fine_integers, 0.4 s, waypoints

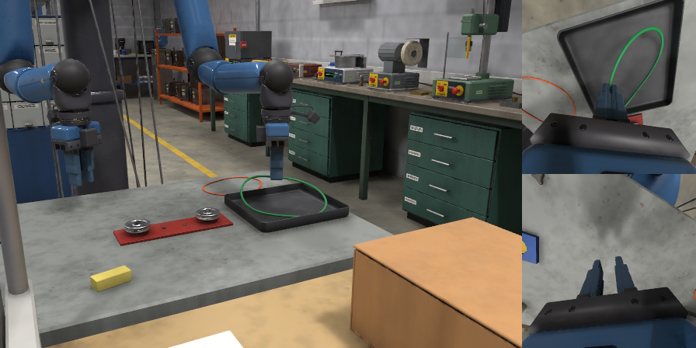R 333 -168 82, 0 0 -100, -47 88 0, 25. L 537 221 76, 4 -3 -100, 85 -53 5, 3. Base. Camera 1435 -430 391, -80 54 -27, 56 83 0
33261,-16776,8161,-7569,30457,-2,2461,53734,22144,7619,27113,14971,418,337,0,0,0

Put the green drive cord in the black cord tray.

33295,-16770,8147,-7440,30498,25,2461,51910,23291,2539,27488,15152,16,0,52,3,6
